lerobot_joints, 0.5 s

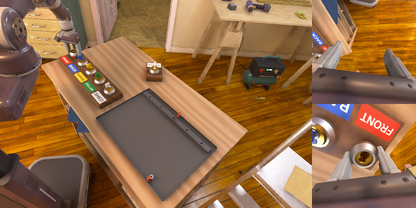R joints 1 79 18 40 0 43 17, 582 -197 864, 0 0 -100, 32 95 0, 57. L joints -25 7 33 111 0 30 25, 346 59 1100, 0 0 -100, 0 100 0, 94. Torso joints 861. Base. Camera -445 -523 1555, 64 -13 -76, -12 -99 7
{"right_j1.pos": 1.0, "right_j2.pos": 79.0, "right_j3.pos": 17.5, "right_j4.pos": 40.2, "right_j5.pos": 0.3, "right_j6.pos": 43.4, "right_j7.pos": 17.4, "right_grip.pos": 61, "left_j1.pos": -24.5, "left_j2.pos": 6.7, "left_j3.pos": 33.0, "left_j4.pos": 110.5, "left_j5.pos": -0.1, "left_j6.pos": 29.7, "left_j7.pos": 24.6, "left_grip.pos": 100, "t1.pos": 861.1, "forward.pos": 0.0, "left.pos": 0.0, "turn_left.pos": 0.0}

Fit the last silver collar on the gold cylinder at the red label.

{"right_j1.pos": 1.0, "right_j2.pos": 81.7, "right_j3.pos": 16.5, "right_j4.pos": 38.3, "right_j5.pos": 0.3, "right_j6.pos": 43.5, "right_j7.pos": 17.4, "right_grip.pos": 48, "left_j1.pos": -24.5, "left_j2.pos": 6.7, "left_j3.pos": 33.0, "left_j4.pos": 110.5, "left_j5.pos": -0.1, "left_j6.pos": 29.7, "left_j7.pos": 24.6, "left_grip.pos": 100, "t1.pos": 861.1, "forward.pos": 0.0, "left.pos": 0.0, "turn_left.pos": 0.0}
